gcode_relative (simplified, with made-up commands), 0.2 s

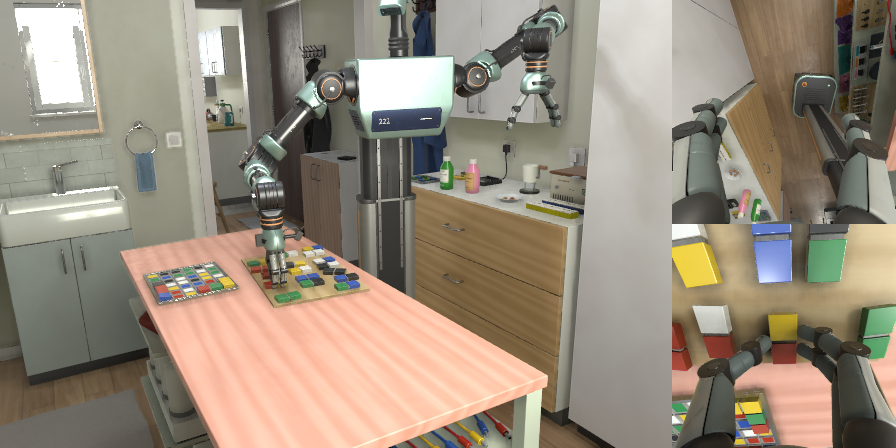R 392 -471 26, 0 0 -100, 99 16 0, 27, tips 0 -23 146, 12 22 147, -12 21 147. L 314 326 392, 0 0 -100, 0 -100 0, 126, tips 0 75 145, 12 -74 147, -12 -74 147. Base. Camera 1838 -603 564, -94 20 -26, 22 98 -4

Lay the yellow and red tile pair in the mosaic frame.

T1 G91 G1 X-0.1 Y0.2 Z1.4 A0.0 B0.0 C0.0 S11.4
T1 M100 (thumb) 0.0 6.5 -1.5
T1 M100 (index) 0.0 -1.6 -1.2
T1 M100 (middle) 0.0 -4.0 -0.9
